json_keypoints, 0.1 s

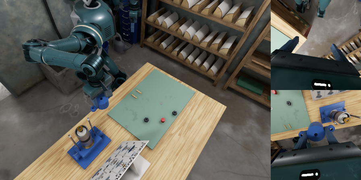R 241 -579 319, 0 1 -100, -49 -87 -1, 59. L 272 97 273, 0 0 -100, 0 100 0, 110. Base. Camera 443 -971 937, -8 60 -79, 99 16 2
{"right": {"points": [240.2, -579.9, 439.3, 259.8, -545.0, 319.5, 221.4, -613.7, 319.1]}, "left": {"points": [271.8, 97.3, 392.7, 271.6, 162.3, 272.7, 271.6, 32.3, 272.8]}, "base": [0.0, 0.0, 0.000]}

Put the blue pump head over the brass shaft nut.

{"right": {"points": [195.2, -626.6, 445.3, 212.0, -596.8, 325.2, 178.3, -656.8, 325.3]}, "left": {"points": [271.4, 97.6, 392.7, 271.3, 162.6, 272.7, 271.3, 32.6, 272.7]}, "base": [0.1, 0.1, 0.000]}
